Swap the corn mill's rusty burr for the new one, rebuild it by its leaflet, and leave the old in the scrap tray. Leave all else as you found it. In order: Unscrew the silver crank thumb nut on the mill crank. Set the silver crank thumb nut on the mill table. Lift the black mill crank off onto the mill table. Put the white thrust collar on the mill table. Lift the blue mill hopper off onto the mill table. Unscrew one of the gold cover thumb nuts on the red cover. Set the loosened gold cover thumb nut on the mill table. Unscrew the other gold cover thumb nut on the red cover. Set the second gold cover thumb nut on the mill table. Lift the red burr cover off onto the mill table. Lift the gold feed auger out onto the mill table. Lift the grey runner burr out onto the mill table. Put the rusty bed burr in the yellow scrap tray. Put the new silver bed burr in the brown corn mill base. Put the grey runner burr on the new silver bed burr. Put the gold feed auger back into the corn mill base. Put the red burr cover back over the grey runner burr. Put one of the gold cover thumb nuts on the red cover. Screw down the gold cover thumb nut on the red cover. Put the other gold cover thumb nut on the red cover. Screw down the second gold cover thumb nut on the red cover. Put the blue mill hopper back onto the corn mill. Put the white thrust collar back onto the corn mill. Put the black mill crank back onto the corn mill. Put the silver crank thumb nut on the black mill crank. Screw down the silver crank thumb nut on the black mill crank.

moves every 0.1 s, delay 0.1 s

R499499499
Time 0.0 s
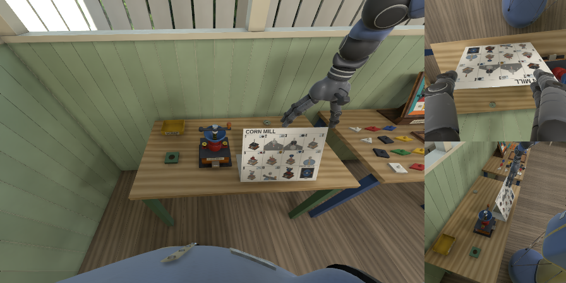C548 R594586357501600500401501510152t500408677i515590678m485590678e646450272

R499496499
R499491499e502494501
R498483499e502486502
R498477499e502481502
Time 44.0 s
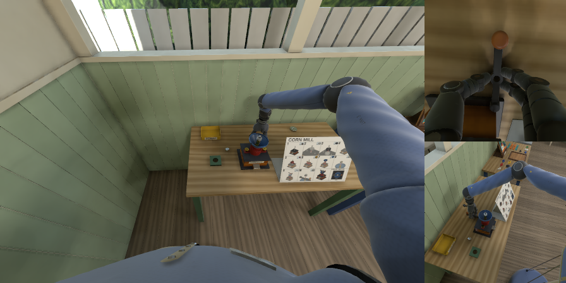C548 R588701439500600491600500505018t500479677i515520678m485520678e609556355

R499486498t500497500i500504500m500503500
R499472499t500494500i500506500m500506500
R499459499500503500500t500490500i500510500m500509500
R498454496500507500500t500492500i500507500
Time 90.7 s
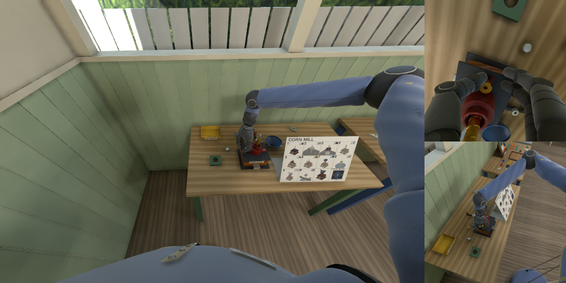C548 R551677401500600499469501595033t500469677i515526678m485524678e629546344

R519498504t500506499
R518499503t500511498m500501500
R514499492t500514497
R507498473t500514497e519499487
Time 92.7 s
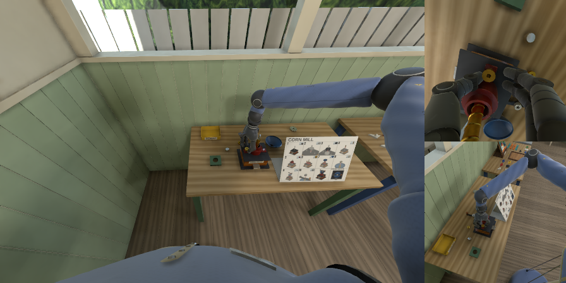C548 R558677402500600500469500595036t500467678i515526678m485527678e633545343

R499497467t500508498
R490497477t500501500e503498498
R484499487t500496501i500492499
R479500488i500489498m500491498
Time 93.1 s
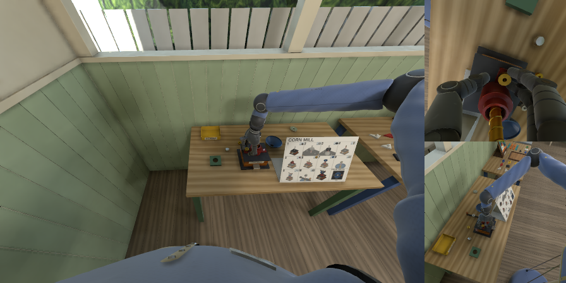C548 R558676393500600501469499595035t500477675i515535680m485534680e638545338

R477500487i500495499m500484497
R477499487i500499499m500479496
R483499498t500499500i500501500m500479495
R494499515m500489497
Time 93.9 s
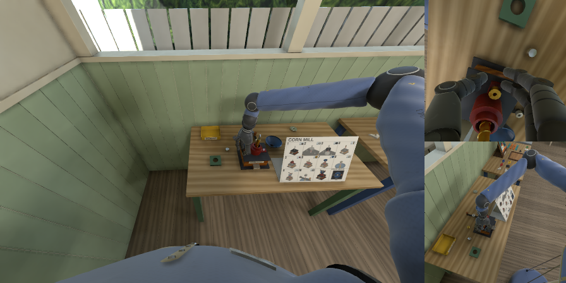C548 R548677395500600500469500595029t500472676i515526678m485523677e630545344

hold
R505498510
R510498519
R513498513
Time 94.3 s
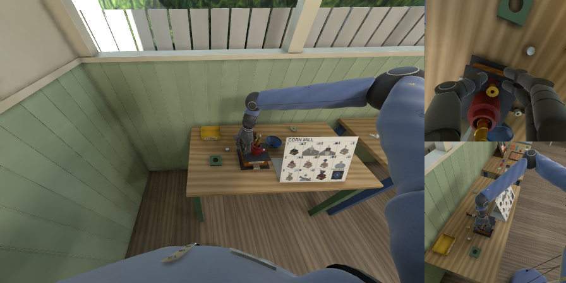C548 R549676397500600500469500595031t500472676i515526678m485526678e630545344

R515499502
R517499501
R516499502e508497495
R510499492t500505499
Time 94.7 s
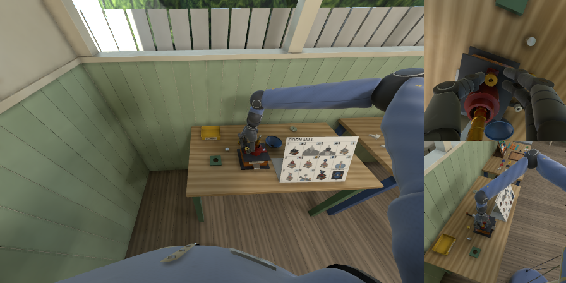C548 R557677401500600500469500595035t500468677i515527678m485526678e633546342

R503498481t500505499
R494498482t500502500
R487497491
R484498495t500499501
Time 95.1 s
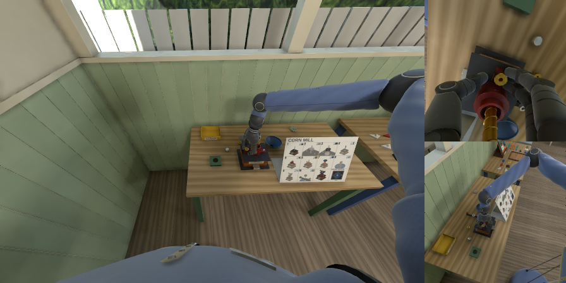C548 R558677395500600500469500595032t500473676i515529678m485527678e636545340

R483499493t500499500
R485499489m500495499
R489499490m500493498
R496499509m500492498e491500505
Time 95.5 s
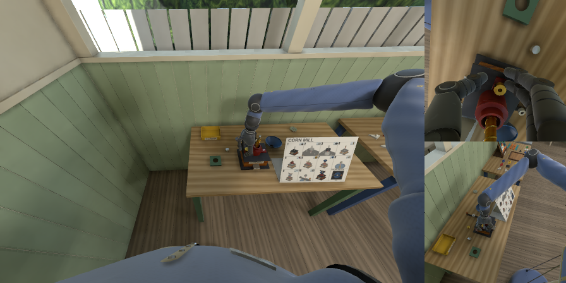C548 R551677392500600500469500595034t500472677i515527678m485531679e634546341

R502500529e487500509
R508499524
R512498508m500501500
R516500500m500502501
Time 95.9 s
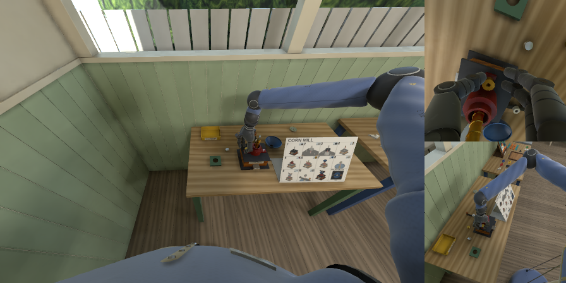C548 R553677400500600499469500595033t500470677i515527678m485524677e631545344

R518498502
R511498492t500505499
R503499481t500505499m500501500
R493499483t500502500e503499498
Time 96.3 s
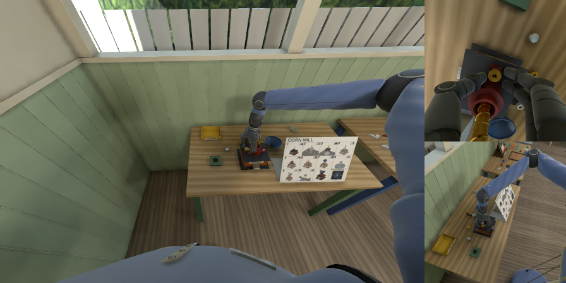C548 R558677398500600500469500595032t500472676i515527678m485526678e635545341

R486498491
R484498495t500499500i500498500
R483498492
R486499489m500495499
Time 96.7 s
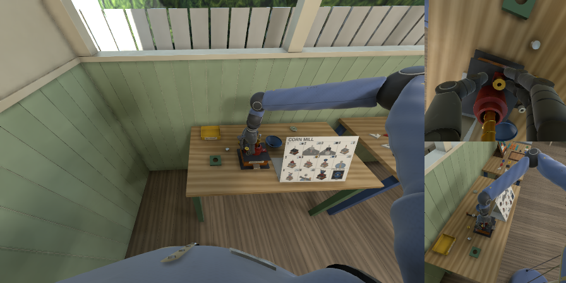C548 R554676395500600500469500595034t500473676i515527678m485531679e635544341

R488499488m500493498
R491498499m500492498
R495496511500501500500m500492498
R504496514500507500500m500495499
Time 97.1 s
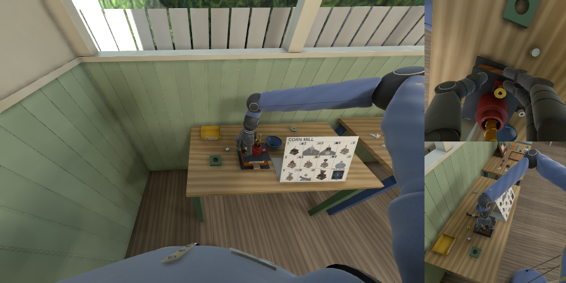C548 R550675393500600500469500595032t500472676i515526678m485526678e633545343

R513496510499512500500m500501500
R518497505500512500500m500503501e511501493
R516498502500510500500e510499494
R509498501e507501497
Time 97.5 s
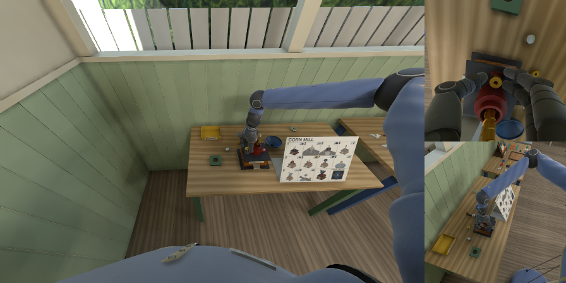C548 R555675397500600500484500599031t500472676i515526678m485526678e634545341

R502499500
hold
hold
R499499499t500504500i500496500m500496500
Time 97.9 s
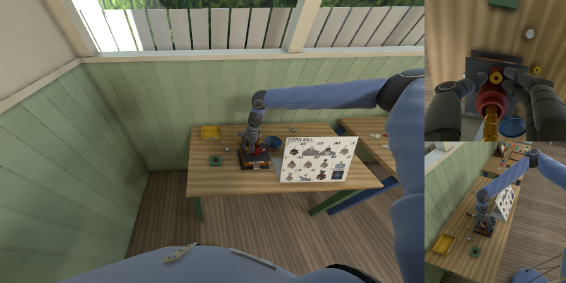C548 R557675398500600500486500599032t500472676i515526678m485526678e635545341

Ri500495500m500495500
R499500499t500504500i500495500m500495500
R499500499t500504500i500495500m500495500
R499500499501499500500t500504500i500495500m500495500
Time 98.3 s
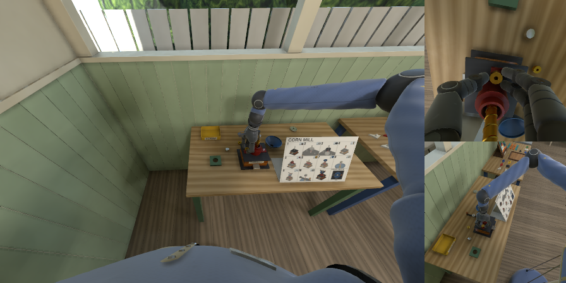C548 R557676398500600500486500599023t500476676i515522678m485522678e635545341

R499500499501495500500t500504500i500495500m500495500
R499499499500485500500t500499500i500498500m500495500
R499498499500475500500t500501500m500499500
R499498499500469500500t500505498i500496498m500498498e497491502
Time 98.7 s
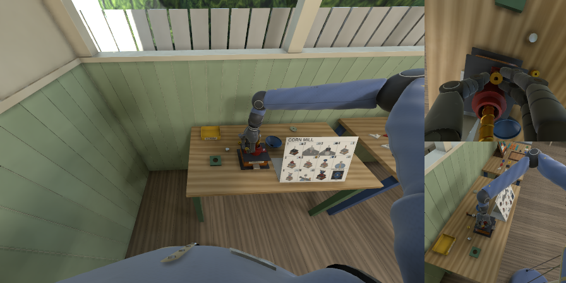C548 R557676398500600500476500597017t500478677i515519679m485517678e636545341

R499498499500468500500t500510497i500492497m500496498
R498496499500479499500t500512496i500490497m500494498
R498494498i500489496
R497494498i500488496
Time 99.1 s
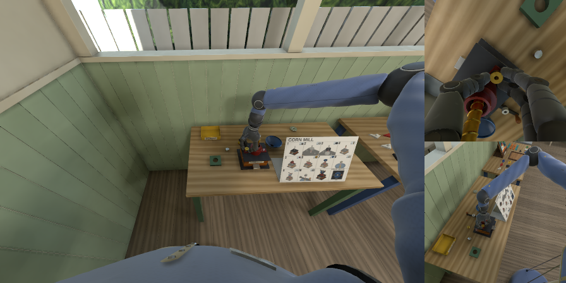C548 R557675398500600500439500579016t500479677i515520679m485516678e634541341

Ri500487496m500494498
hold
hold
R499497499
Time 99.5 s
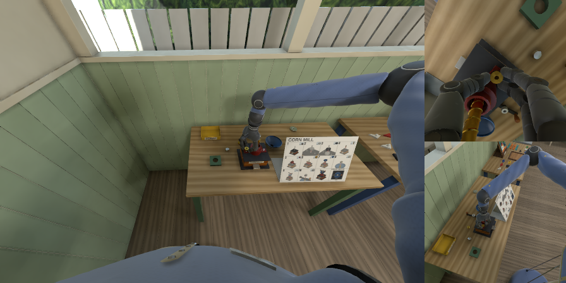C548 R557674398501600500439500579015t500480676i515520679m485516678e634541341

R499495499
R497483497500501501500
R493475493500502500500t500509497i500489496m500496499e504488497
R481486480500505500500t500507497i500490496m500497499e496495502
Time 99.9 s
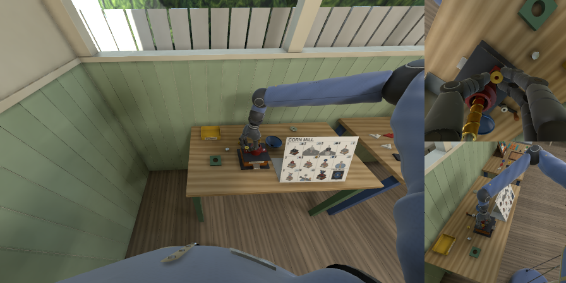C548 R557670397500600500439500580015t500480676i515520679m485516678e635539340

R468507467500509500500e490509507
R463526462500511500500t500508497
R465536465500512500500t500510497i500489496m500496498
R468545467499511500500t500511496i500488496m500495498
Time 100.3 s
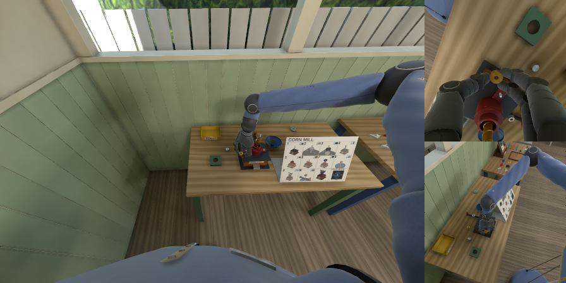C548 R546673386500600501449500586016t500479676i515519679m485516678e632541343

R474545472500509501500e483536509
R483540482500506501500
R492533491500503500500
R497526496
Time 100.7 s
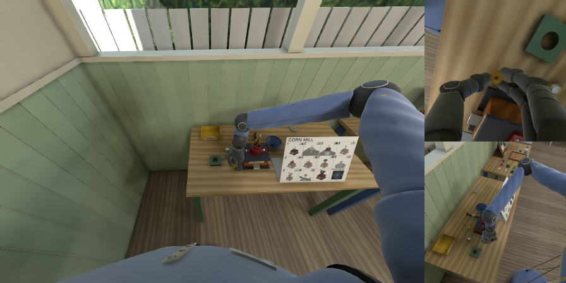C548 R535695375500600500461500592015t500479676i515519679m485515678e625556347

R498519498
R499509499
hold
hold
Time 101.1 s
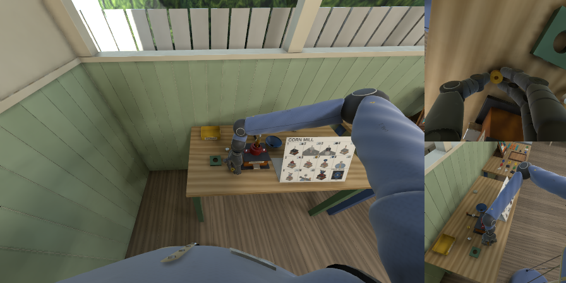C548 R535701374500600500461500592015t500479676i515520679m485515677e623563348

hold
Rt500505498i500494498m500498499
Rt500499500i500499500m500499500
R499498499t500499500i500501500m500502500
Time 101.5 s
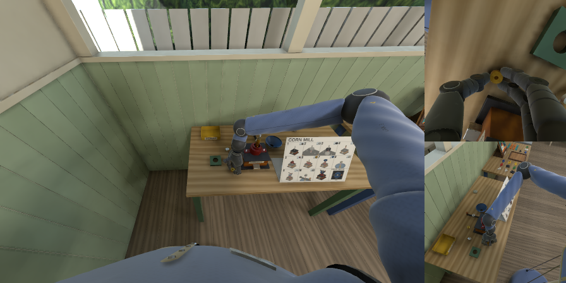C548 R535701374500600500461500592016t500479676i515520679m485516678e623563347

R499495499t500498500i500503500m500503500
R499484499t500497500i500504500m500504500
R500471500500500501500t500492500i500508499m500511500e507481498
R503459502499500503500t500485500i500515499m500518500e516474493
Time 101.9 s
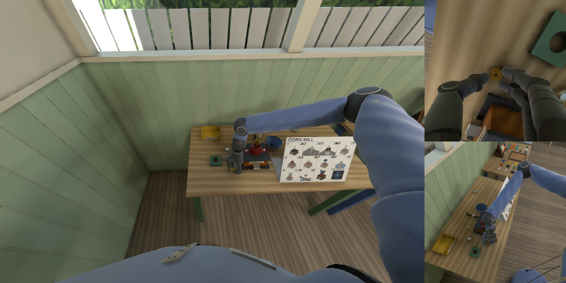C548 R535697374500600500461500592023t500475677i515523679m485519678e624561347

R507452504497499506500t500478500i500521499m500524500e526473486
R517449511495499511500t500475500i500524500m500526501e541476475
R528450517493498515500i500519500m500521500e551481465
R537452524491497519500t500490500e551486460
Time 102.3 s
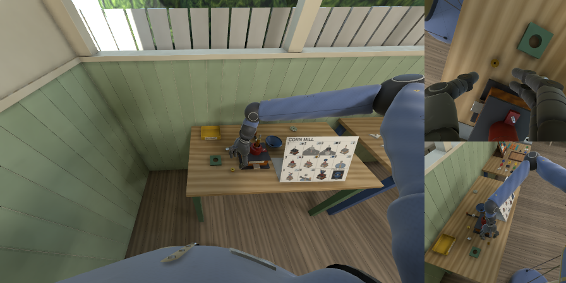C548 R540677377488599495460500592074t500450677i515547678m485546678e635549341

R542457527489497522500e545494462
R545465529489497523500m500502500e534499469
R547471531489497522500
R547483531490498519500
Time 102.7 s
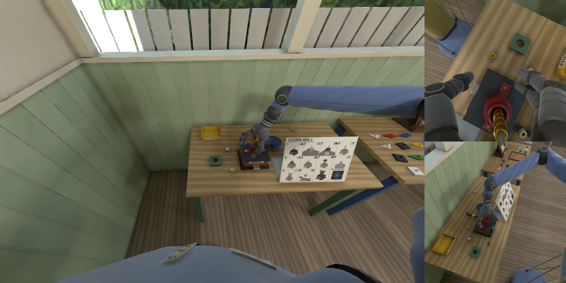C548 R554662387462591482456500590088t500444677i515554678m485555678e653545326

R545496529491498516500
R531510519494498512500
R515519510497499507500
R505514503498500503500
